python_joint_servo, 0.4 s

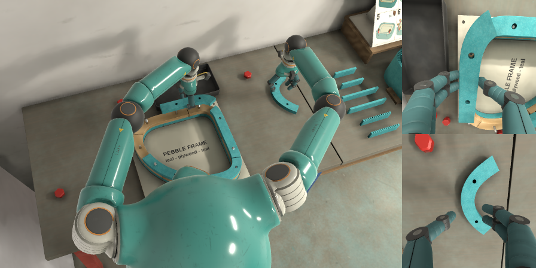R joints 70 67 -60 55 -92 83 -91, 548 -495 74, 0 0 -100, 6 -100 0, 48, tips 0 -33 145, 12 32 147, -12 32 147. L joints 104 4 -81 38 -85 84 -121, 536 -110 116, 0 0 -100, -100 -8 0, 29, tips 0 23 145, 12 -23 146, -12 -23 146. Torso joints 473. Base. Camera -299 106 1325, 49 -16 -86, -25 -97 4
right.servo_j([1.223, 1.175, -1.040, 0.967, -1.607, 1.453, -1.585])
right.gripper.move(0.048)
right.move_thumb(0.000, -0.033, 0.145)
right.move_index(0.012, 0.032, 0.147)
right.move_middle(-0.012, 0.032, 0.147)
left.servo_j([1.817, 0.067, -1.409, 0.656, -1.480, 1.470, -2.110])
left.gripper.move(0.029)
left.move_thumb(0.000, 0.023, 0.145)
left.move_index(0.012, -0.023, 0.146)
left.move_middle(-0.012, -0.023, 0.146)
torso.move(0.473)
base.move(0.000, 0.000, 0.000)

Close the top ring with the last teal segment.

right.servo_j([1.203, 1.127, -1.050, 0.909, -1.618, 1.411, -1.616])
right.gripper.move(0.047)
left.servo_j([1.800, 0.068, -1.418, 0.672, -1.488, 1.454, -2.100])
left.gripper.move(0.014)
left.move_thumb(0.000, 0.011, 0.141)
left.move_index(0.012, -0.013, 0.144)
left.move_middle(-0.012, -0.014, 0.144)
